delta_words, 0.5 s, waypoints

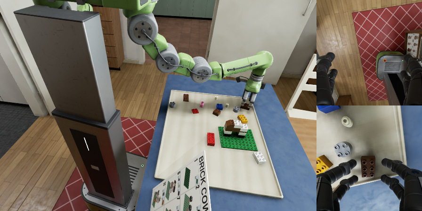R 497 671 828, 0 100 0, 41 0 91, 47, tips 18 -31 146, 18 32 147, -18 31 147, -18 -31 147. L -459 583 1316, 0 100 0, 95 0 -32, 126, tips 18 74 147, 18 -74 147, -18 -74 147, -18 74 147. Base. Camera 1580, 1 65 76, 100 -1 0

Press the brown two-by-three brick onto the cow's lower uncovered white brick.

R right 1 down 7 near 3 tipaway 0 close 1t500499500i500500500m500500500r500500500 L right 0 B500500500
